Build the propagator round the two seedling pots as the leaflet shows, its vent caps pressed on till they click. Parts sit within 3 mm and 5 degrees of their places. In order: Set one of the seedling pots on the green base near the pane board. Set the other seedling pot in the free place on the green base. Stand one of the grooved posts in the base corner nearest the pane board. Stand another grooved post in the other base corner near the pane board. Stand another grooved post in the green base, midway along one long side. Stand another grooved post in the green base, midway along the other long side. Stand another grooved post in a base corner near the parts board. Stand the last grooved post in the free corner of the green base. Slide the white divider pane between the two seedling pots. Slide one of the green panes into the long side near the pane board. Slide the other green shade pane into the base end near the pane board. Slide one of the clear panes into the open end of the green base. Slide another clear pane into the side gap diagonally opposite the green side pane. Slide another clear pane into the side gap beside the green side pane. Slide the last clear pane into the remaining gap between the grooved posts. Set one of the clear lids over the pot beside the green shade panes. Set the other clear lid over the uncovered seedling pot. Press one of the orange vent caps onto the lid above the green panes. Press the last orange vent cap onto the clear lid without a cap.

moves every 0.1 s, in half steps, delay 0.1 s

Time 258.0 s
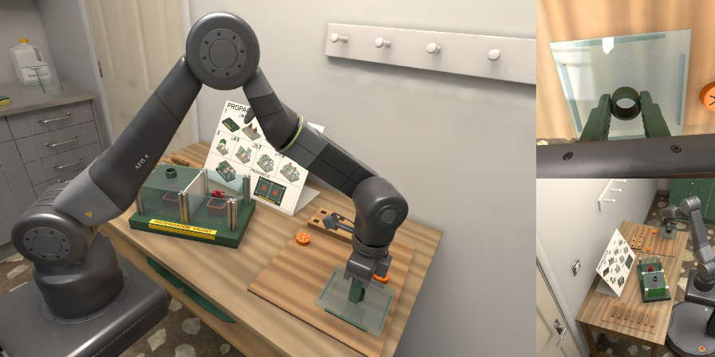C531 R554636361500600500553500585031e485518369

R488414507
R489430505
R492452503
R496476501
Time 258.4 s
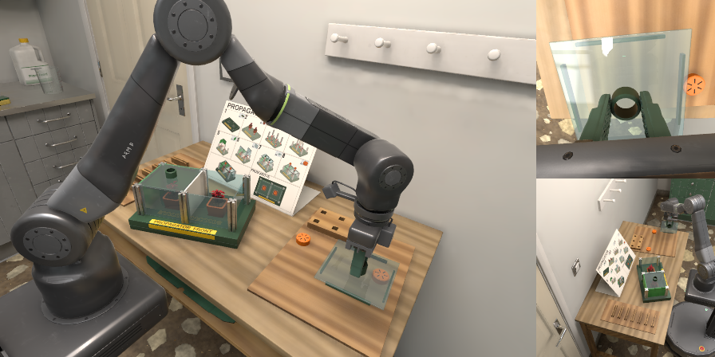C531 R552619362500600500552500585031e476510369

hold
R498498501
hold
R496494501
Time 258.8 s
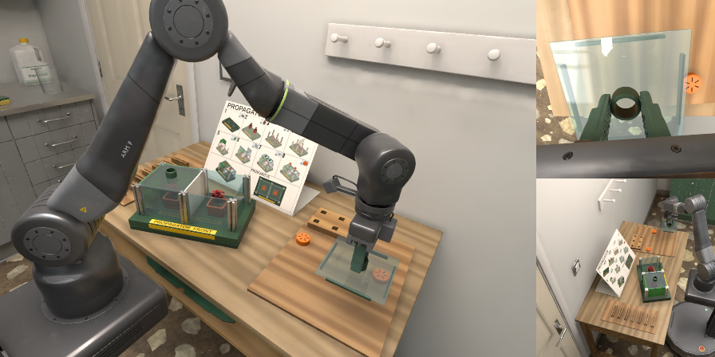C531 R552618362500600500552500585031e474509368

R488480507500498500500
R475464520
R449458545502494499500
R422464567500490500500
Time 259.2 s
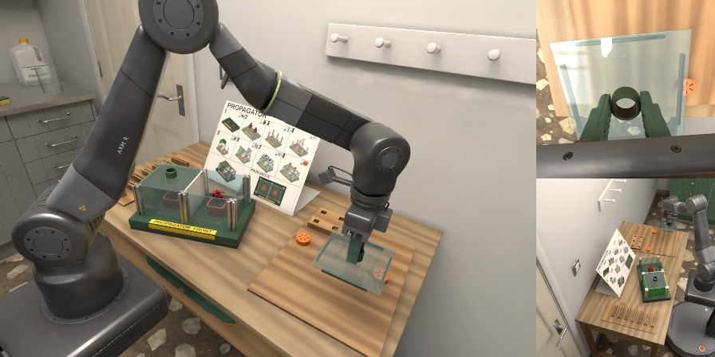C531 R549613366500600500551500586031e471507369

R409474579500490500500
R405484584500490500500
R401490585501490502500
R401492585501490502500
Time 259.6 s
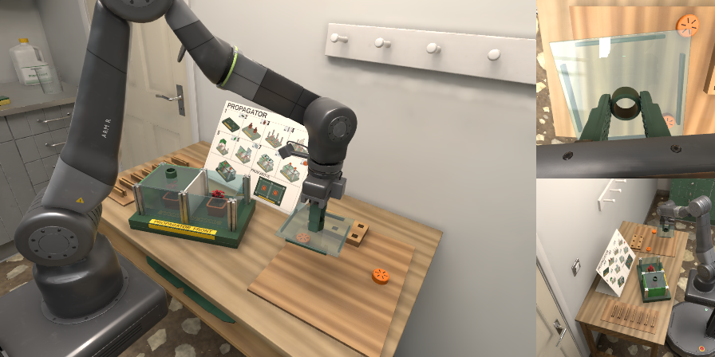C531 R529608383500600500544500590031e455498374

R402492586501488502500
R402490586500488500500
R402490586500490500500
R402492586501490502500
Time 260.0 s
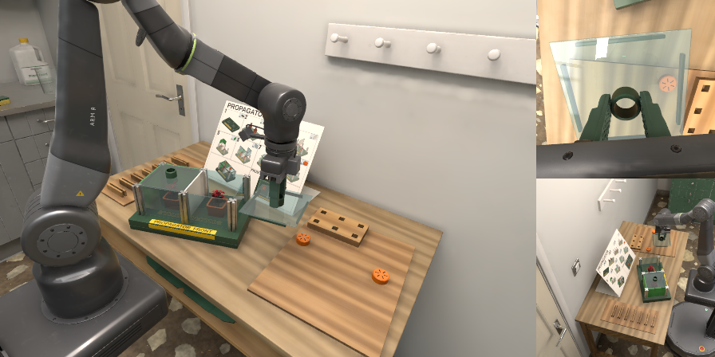C531 R508606402501600499536501593031e439493377

R404492585501490502500
R404492585501488502500
R402494586503488500500
R404496585501490502500
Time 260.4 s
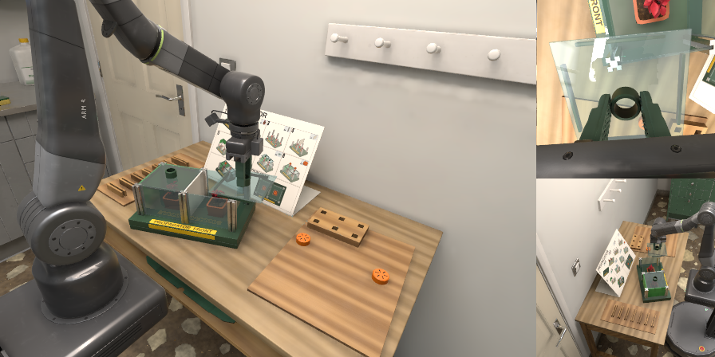C531 R487605421500600499528501596031e428490379

R410504583501490502500
R420514573501490502500
R452530543
R483538515
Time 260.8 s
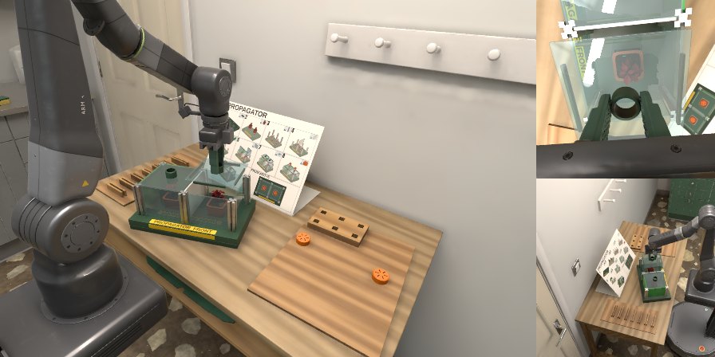C531 R468607437500600500521500598031e422490382

R500526503
R502508499
R500500497
hold
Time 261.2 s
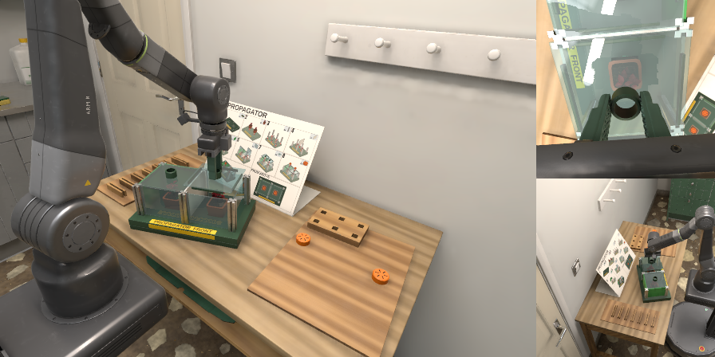C531 R468612438500600500521500598031e423491386

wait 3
R502500499
hold
hold
R499498498
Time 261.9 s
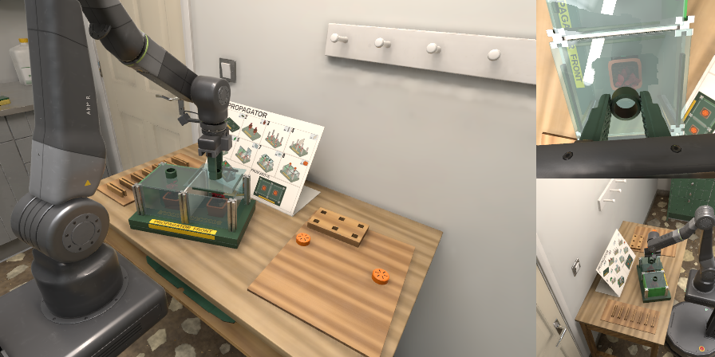C531 R468612438500600500522500598031e423491386

hold
R499500498
R499506498
R499510498
R499510498
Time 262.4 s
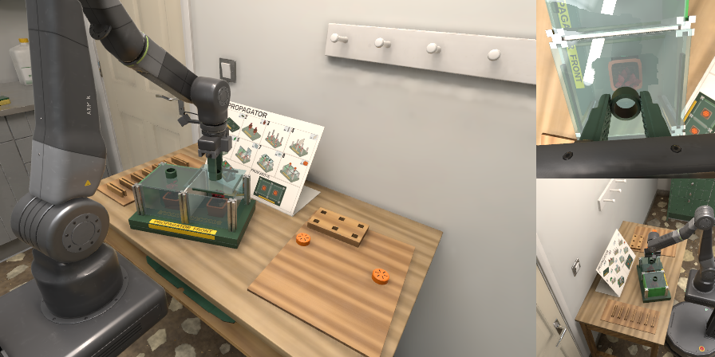C531 R468613438500600500522500598031e423491387

R498510497
R498510497
R499510498
R500510500
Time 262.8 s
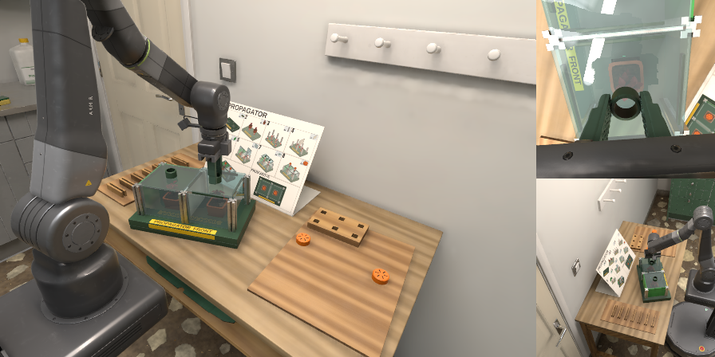C531 R468616438500600500522500598031e424492388

R500508500
R499506498
hold
R499498498
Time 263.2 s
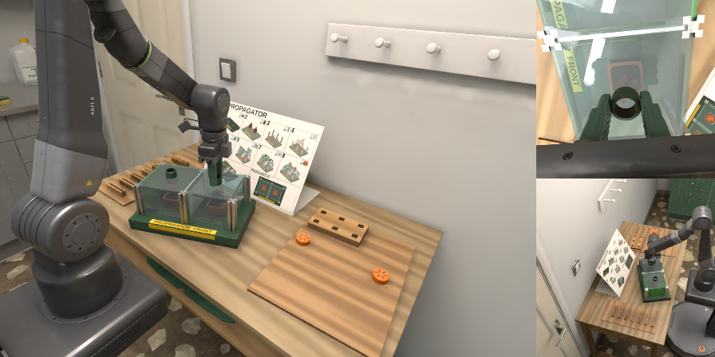C531 R468617438500600500521500598031e425492389

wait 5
R500500500500500500525
hold
R499500498
hold
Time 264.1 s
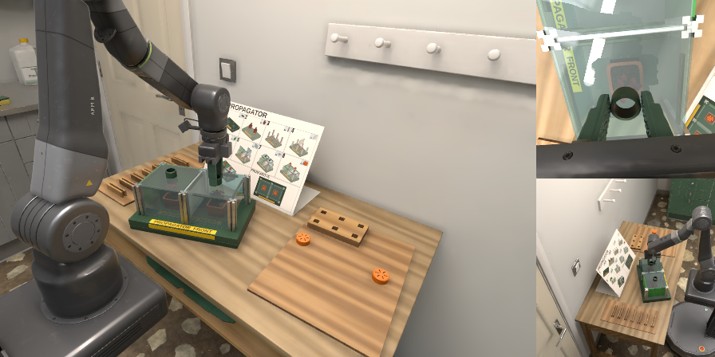C531 R468617438500600500522500598045e425492389

hold
hold
R499496498
R499480498
R503464498
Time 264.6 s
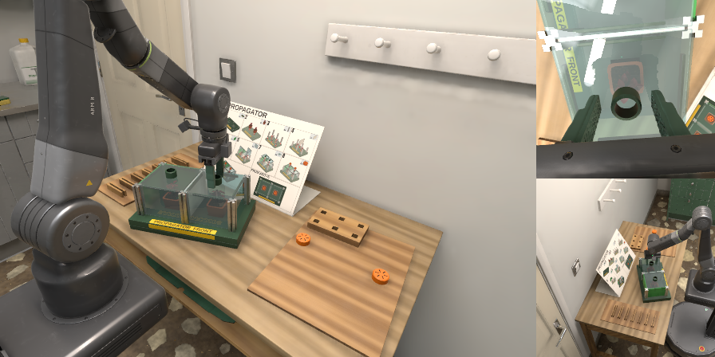C531 R468616438500600500522500598056e425492389

R517456493
R537462486500502500503
R568490475500506500500
R597522467500510500504
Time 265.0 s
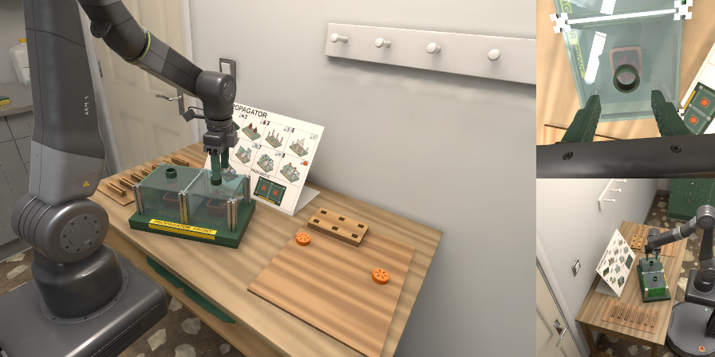C531 R474608436500600500523500597056e424491384

R611540462500510500500
R612544460499510498505
R609544460499510498500
R608544461500508497500
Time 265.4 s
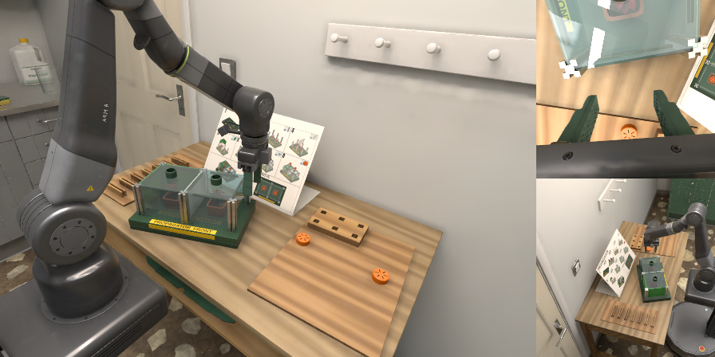C531 R498617428499600500530500595061e437495390

R608548461500508497500
R605552463499510498503
R597556467499510498500
R582558470500506497500
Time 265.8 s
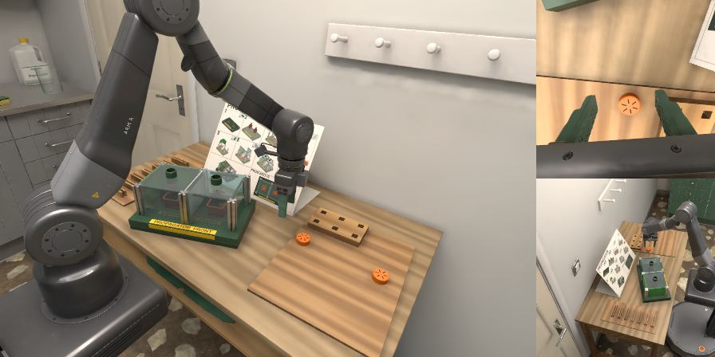C531 R521628420499600500537500593064e456504394

R555552480502504499500
R526540491
R508522497
R499506498499500498500
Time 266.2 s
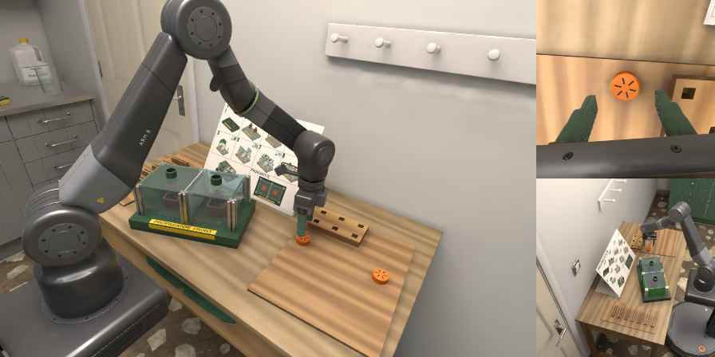C531 R532638416499600501539500592064e469513396

hold
hold
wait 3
R496498501
hold
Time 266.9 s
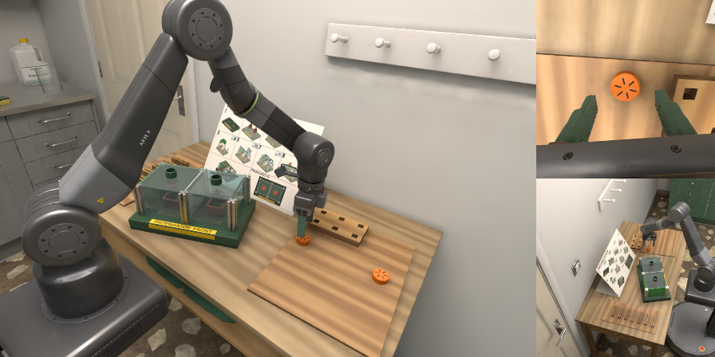C531 R532639416500600500539500592064e470513397

hold
hold
R499520498
R499542498
R497550500
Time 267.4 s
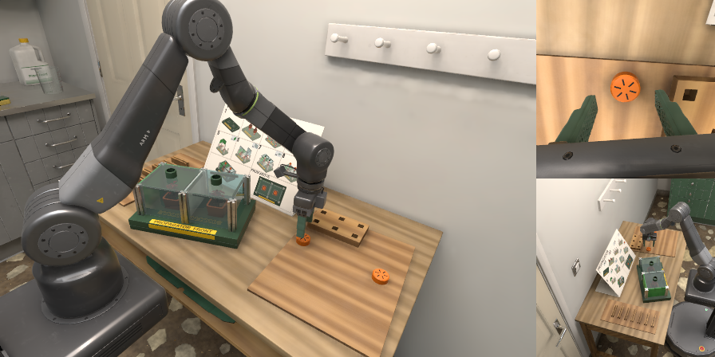C531 R532640416500600500539500592064e471514397

R497544500
R497526500
hold
hold
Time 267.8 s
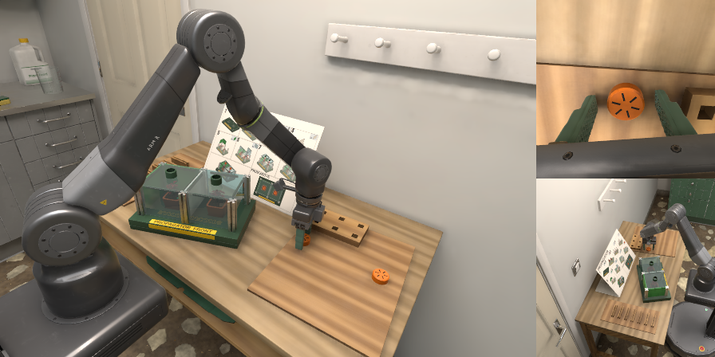C531 R532650416500600500539500592064e475519400

R497496500500500500460
R497498500500500500460
R497498500500500500460
hold
R499498498500500500460
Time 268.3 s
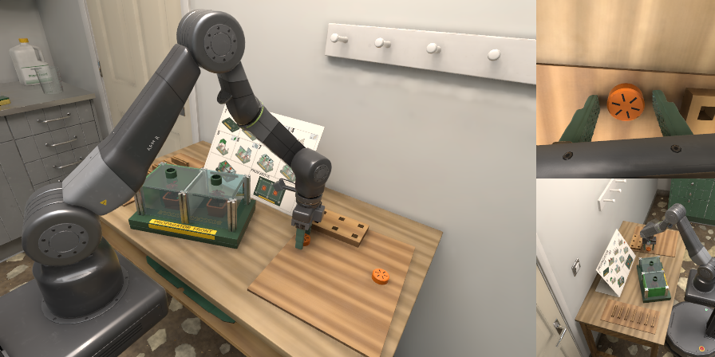C531 R531650416500600500539500592048e475519400

R499498498500500500490
R497498500500500500490
R497498500500500497490
hold
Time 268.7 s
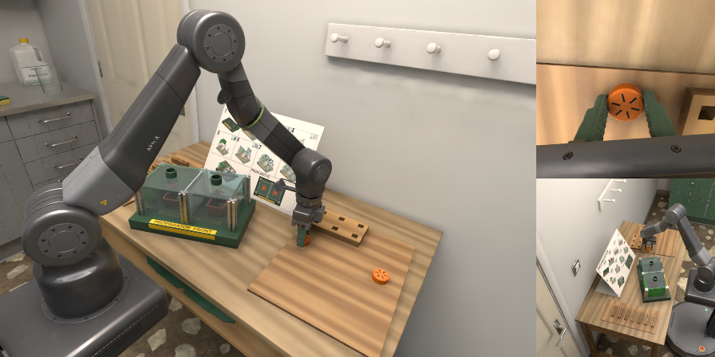C531 R532650416499600500539500592039e475519400

R498498501500500500500
hold
hold
hold
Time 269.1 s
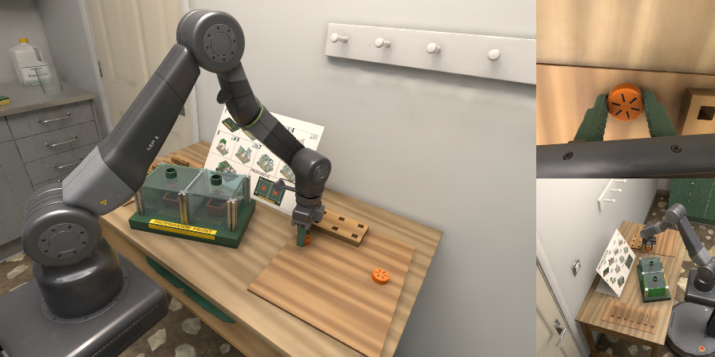C531 R532650416500600500539500592039e475519400

R497474500
R497448500
R493422500
R490406500500502500500
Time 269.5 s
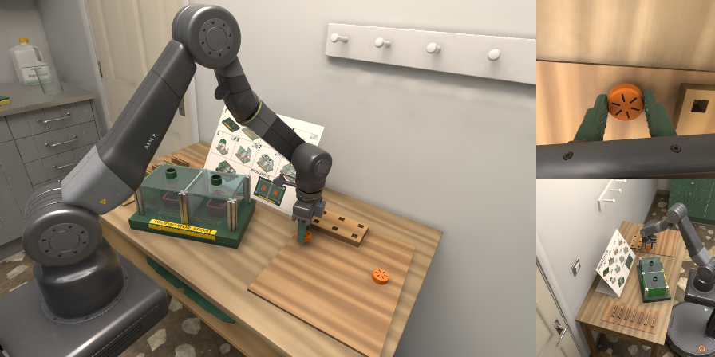C531 R532644416500600500539500592039e472516399

R488398501
R487400502
R490420503
R491444501
